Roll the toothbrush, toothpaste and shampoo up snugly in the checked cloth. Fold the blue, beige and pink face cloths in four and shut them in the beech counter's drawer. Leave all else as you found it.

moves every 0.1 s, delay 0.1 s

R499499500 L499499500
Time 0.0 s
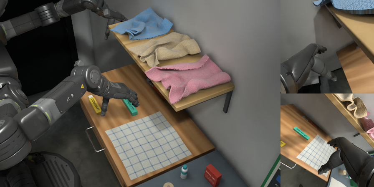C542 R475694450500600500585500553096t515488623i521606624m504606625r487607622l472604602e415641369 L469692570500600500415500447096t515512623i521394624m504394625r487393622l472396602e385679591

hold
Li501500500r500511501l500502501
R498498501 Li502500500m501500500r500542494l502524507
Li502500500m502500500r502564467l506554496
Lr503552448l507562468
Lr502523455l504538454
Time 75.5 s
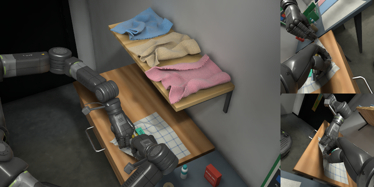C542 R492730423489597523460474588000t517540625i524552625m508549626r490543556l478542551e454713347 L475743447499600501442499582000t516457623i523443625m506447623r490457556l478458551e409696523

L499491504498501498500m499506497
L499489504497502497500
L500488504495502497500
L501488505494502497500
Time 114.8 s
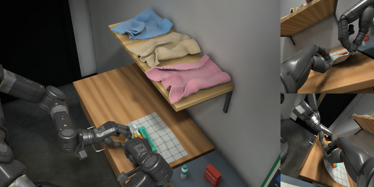C542 R486728420485593534461463585000t517540625i524552625m507549626r490543556l478542551e449716341 L481734444571570507438566457018t515470625i523437625m506437626r490460566l478461560e398732500

L493497512
L493498512
L493499511
L494499511
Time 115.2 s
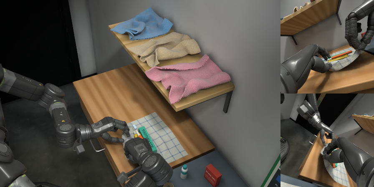C542 R486728420485593534461463585000t517540625i524552625m507549626r490543556l478542551e449716341 L478734449571570507438566457018t515470625i523437625m506437626r490460566l478461560e395732505

L494498511
L494499510
L495499508e498498508
L496499507
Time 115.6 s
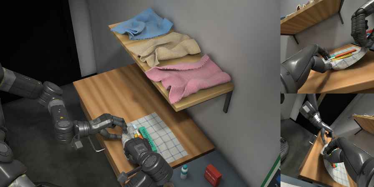C542 R486728420485593534461463585000t517540625i524552625m507549626r490543556l478542551e449716341 L476734453571571507438566457018t515470625i523437625m506437626r490460566l478461560e393733509

L497498505
hold
hold
hold
R500498501 L497499499
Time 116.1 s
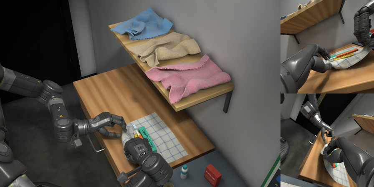C542 R486728420485593534461463585000t517540625i524552625m507549626r490543556l478542551e449716341 L476734455571570507438566457018t515470625i523437625m506437626r490460566l478461560e392732511

R502497502 L494498498501501501500
R504495503 L490496496501502503500
R506494504500500501500 L486494495502503504500
R508493505 L484493493502503504500
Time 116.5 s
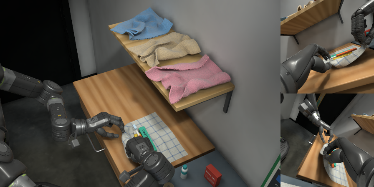C542 R488727421485593534461463585000t517540625i524552625m507549626r490543556l478542551e450715342 L473733454569572507436565459018t515470625i523437625m506437626r490460566l478461560e392733511

R510493506 L483494492503503506500
R512494507 L486494492503504507500e506495498
R512495507 L490494494503504507500
R512497507500500501500 L492494496503503507500
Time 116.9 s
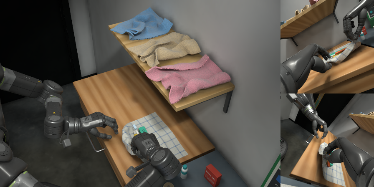C542 R493725424484593534462463584000t517540625i524552625m507549626r490543556l478542551e454714347 L467731450562578506428560465018t515470625i523437625m506437626r490460566l478461560e393732511

R512497507499500502500 L493494496502502507500
R513497507499499502500 L494494496502502508500
R513498508499498502500 L495495497503502508500
R513500507498498503500 L496496497503501508500
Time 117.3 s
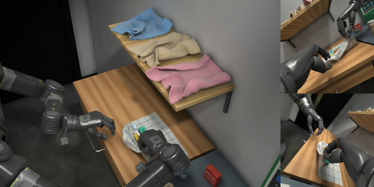C542 R499724426481593533462462584000t517540625i524552625m507549626r490543556l478542551e458712354 L464729449553584508421553470018t515470625i523437625m506437626r490460566l478461560e396730509

R511501507498499504500 L496496497503501508500
R509502506498499504500 L497497498503501507500
R507502504498498503500 L498497499502501506500
R504502503498498503500 L499498500502500505500
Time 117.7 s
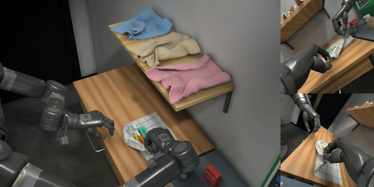C542 R504725429474592530462462585000t517540625i524552625m507549626r490543556l478542551e462709362 L463728448544589511415545474018t515470625i523437625m506437626r490460566l478461560e399728506

R502501502
L499498500500500501500
hold
R499498501
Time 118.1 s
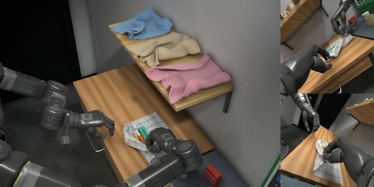C542 R505726429472592528462462584000t517540625i524552625m508549626r490543556l478542551e464708365 L462728447540591512413542474018t515470625i523437625m506437626r490460566l478461560e400727505

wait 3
Lt500502500i500497500m500498500
L499499500500499500500t500508500i500492500m500492500
L499500500500498500500t500513500i500487500m500487500
L499500500500497500500t500517500i500484500m500483500
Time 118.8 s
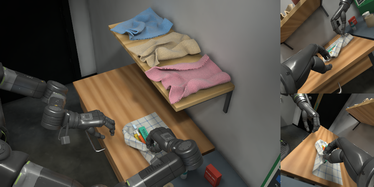C542 R505726430472592528462462585000t517540625i524552625m508549626r490543556l478542551e464708365 L463728447540591512413542473027t515474625i523432625m506432626r490460566l478461560e400727505

L499500501500496500500t500518500i500482500m500483500e506495497
L499500501500495501500t500518500i500482500m500482500e508492498
L500501500500496501500t500518500i500482500m500482500e507492498
L499502500500496500500t500518498i500486500m500482499e506493498
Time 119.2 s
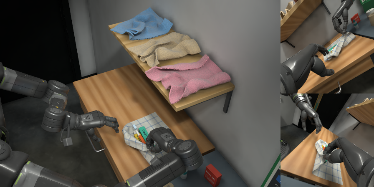C542 R505726430472592528462462585000t517540625i524552625m507549626r490543556l478542551e464708365 L463729448539591514415541468071t515496625i524410626m506410626r490460566l478461560e402726503

L499502500500497500500t501514498i500491499m500487499e505494499
L499502501500497501500i500493498e505494500
L499502501i500495499m500497500e504494501
L500502501e503495502
